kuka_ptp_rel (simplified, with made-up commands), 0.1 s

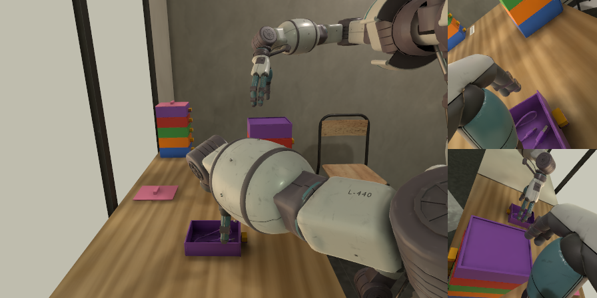R joints 83 98 -71 125 120 -62 -52, 424 -404 338, -2 0 -100, 33 95 0, 119, tips 21 -19 149, 30 135 151, 6 135 152. L joints 64 43 -71 105 84 -58 -42, 566 48 74, 0 0 -100, 2 100 0, 119, tips 21 20 149, 30 -132 153, 5 -136 152. Torso joints 533. Base. Camera 540 757 509, 3 -95 -31, -100 -3 -3

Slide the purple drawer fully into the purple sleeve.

L: PTP_REL {A1 -0.20, A2 -0.34, A3 -0.29, A4 -0.58, A5 -0.43, A6 -0.06, A7 -0.07}
